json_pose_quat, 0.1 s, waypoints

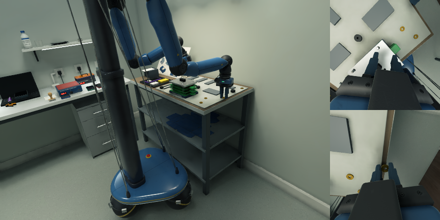R 484 -291 815, 0 0 -100, 31 -95 0, 20. L 411 -49 942, 19 -25 -95, -80 -61 0, 35. Base. Camera -430 -992 1296, 49 76 -44, 81 -58 -10
{"right": {"position": [0.484, -0.291, 0.815], "rotation": [0.001, -0.988, -0.156, 0.001], "gripper": 0.020}, "left": {"position": [0.411, -0.049, 0.942], "rotation": [0.071, 0.885, -0.438, 0.141], "gripper": 0.035}, "base": [0.000, 0.000, 0.000]}

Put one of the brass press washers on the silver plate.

{"right": {"position": [0.485, -0.293, 0.814], "rotation": [0.000, -0.988, -0.153, -0.002], "gripper": 0.000}, "left": {"position": [0.423, -0.133, 0.927], "rotation": [0.071, 0.924, -0.306, 0.218]}, "base": [-0.001, 0.000, 0.000]}
